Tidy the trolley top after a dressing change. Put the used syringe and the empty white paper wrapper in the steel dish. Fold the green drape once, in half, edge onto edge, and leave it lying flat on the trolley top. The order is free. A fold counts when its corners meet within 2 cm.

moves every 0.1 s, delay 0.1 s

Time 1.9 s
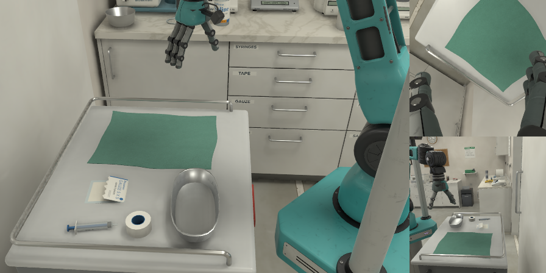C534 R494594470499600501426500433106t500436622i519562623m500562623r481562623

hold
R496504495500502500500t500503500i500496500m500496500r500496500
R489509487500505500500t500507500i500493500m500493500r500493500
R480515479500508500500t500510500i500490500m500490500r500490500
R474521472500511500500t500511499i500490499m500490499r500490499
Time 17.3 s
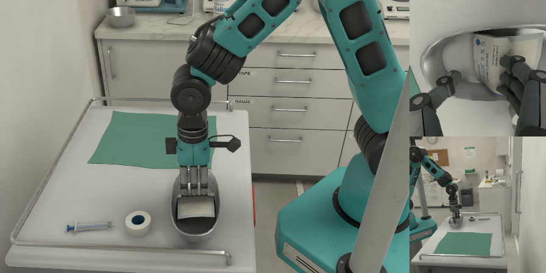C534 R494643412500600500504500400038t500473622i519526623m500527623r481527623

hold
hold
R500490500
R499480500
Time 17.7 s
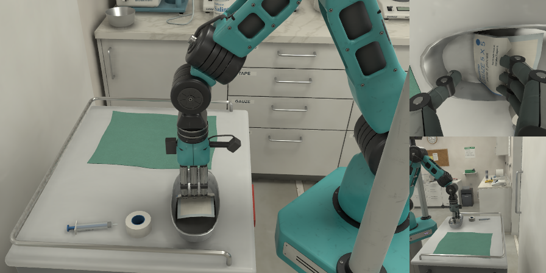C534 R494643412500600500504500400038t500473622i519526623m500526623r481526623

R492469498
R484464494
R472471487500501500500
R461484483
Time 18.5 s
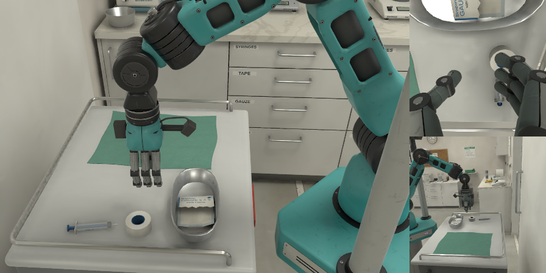C534 R470627402501600500502500400038t500473622i519526623m500526623r481526623

R454504480
R454506480
R458514482500501500500
R465522485
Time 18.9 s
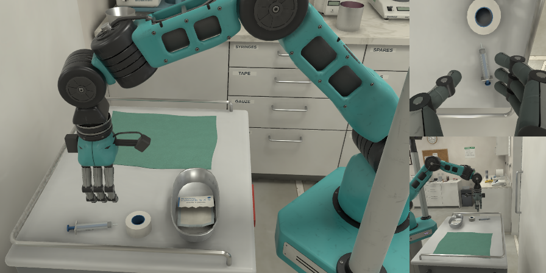C534 R451629393500600500500500400038t500473622i519526623m500526623r481526623

R478525490500501501500
R490523495
R497514499
hold
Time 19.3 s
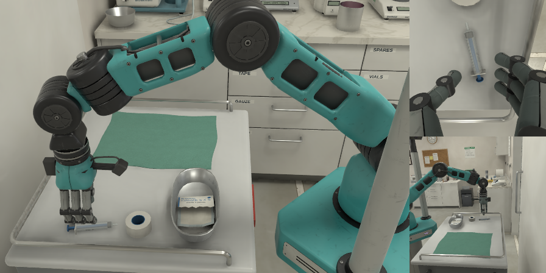C534 R443639389500600500499500400038t500473622i519526623m500526623r481526623

hold
R500507501499498500500
R500514502499496500500
R500520503500494500500
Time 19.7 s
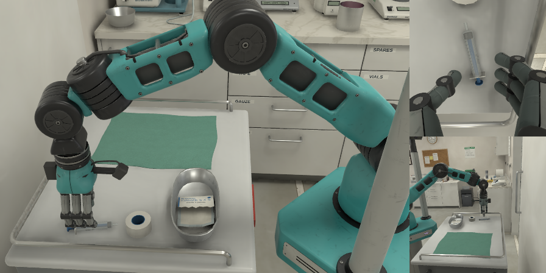C534 R443641389500600500501500400038t500473622i519526623m500526623r481526623

R500522503500493500500
R500520502500493500500
R500515502500495500500
R500508501500497500500
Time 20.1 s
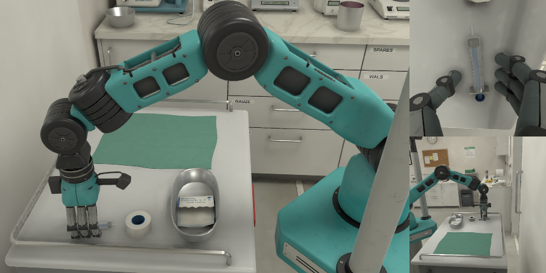C534 R443650390500600500510500401038t500473622i519526623m500526623r481526623

R500503501
hold
Rr500499500
Rt500501500i500498500m500498500r500498500
Rt500505500i500495500m500495500r500495500
Rt500508500i500491500m500491500r500491500
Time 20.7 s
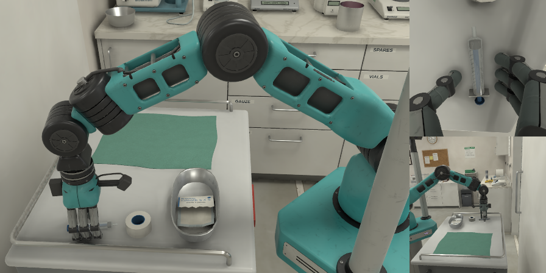C534 R443650390500600499512499401038t500474622i519525623m500526623r481526623

Rt500512500i500489500m500488500r500488500
Rt500512500i500488500m500488500r500488500
Rt500505500i500498500m500497500r500497500
Rt500508498i500496499m500496499r500496499
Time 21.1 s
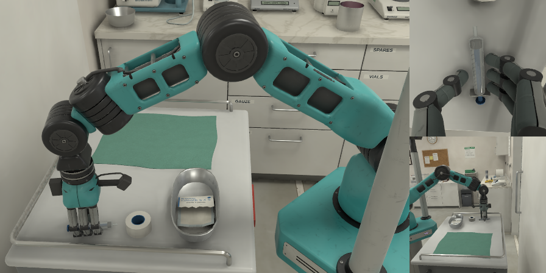C534 R443650391500600500512500401017t500483622i519514623m500515623r481515623

Rt500515494i500492497m500492497r500493497
Rt500519491i500489496m500490496r500490496
Rt500516493m500491497r500491497
hold
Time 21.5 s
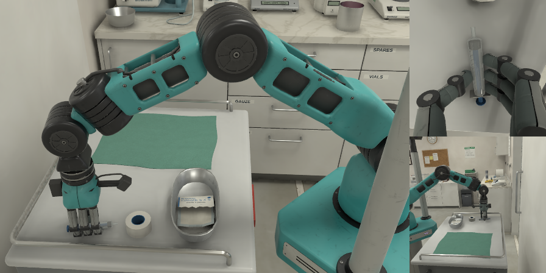C534 R443651390500600500512500401010t500487620i519512622m500513622r481513622

hold
R500496500500504500500
R500489500500509500500
R500479500501514500500
R501474500501517500500
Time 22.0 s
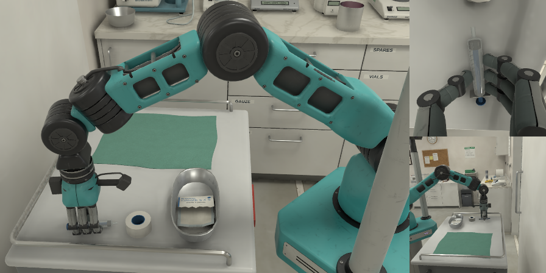C534 R443649390500600500506500400010t500488620i519512622m500513622r481513622

R504472500500518500500
R508472502500519500500
R514476503500519500500
R519479503500519500500
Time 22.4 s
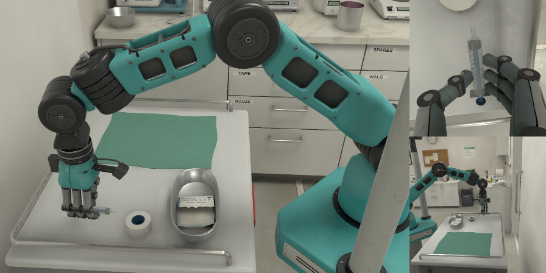C534 R444638391500600500480500402010t500488620i519512622m500513622r481513622

R523486504500519499500
R526491505500519499500
R527495506500519500500
R528496505500519500500
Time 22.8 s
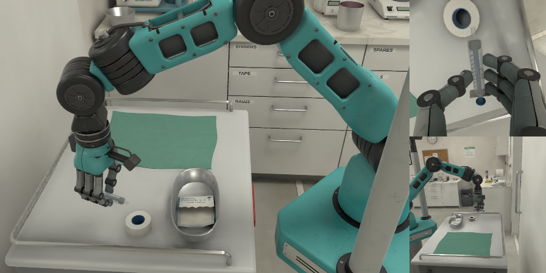C534 R454631393500600500454500411010t500488620i519512622m500513622r481513622

R529498505501519500500
R529498506501519500500
R528498506500519500500
R528498505500518499500
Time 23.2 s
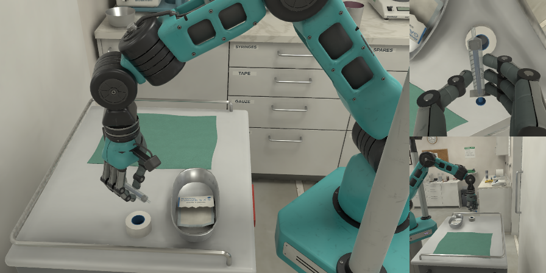C534 R464630395500600500433500425010t500488620i519512622m500513622r481513622

R528499505500518499500
R528499505500519500500
R528499506500519500500
R529500505500519500500
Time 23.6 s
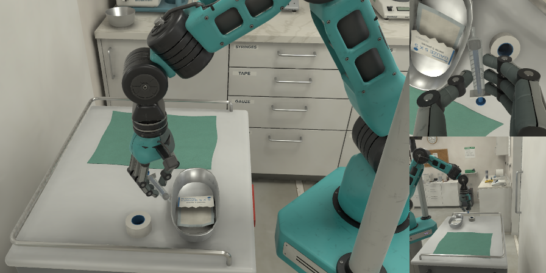C534 R478629397500600500414500449010t500488620i519512622m500513622r481513622

R529502505500519500500
R527506505500519500500
R522512505500519499500
R517517503501517499500
